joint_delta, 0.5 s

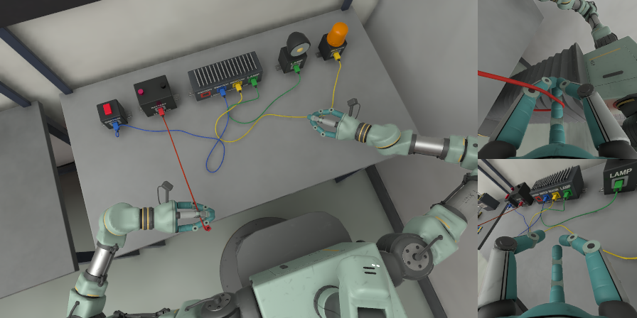R joints 91 77 -119 126 7 -14 -130, 491 -241 140, 68 59 -44, 1 -60 -80, 20, tips 0 -31 147, 10 6 146, -10 5 146. L joints 23 73 -25 123 -57 80 -98, 292 186 235, -24 -94 -26, -6 -25 97, 0, tips 0 5 147, 5 -4 149, -5 -4 149. Torso joints 404. Base. Camera 200 146 1129, 23 -10 -97, -32 -95 2

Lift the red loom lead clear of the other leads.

R500500500500500500500501i500500500m500500500 L499501501501500498500545t500473481i465522466m535522466 B500500500
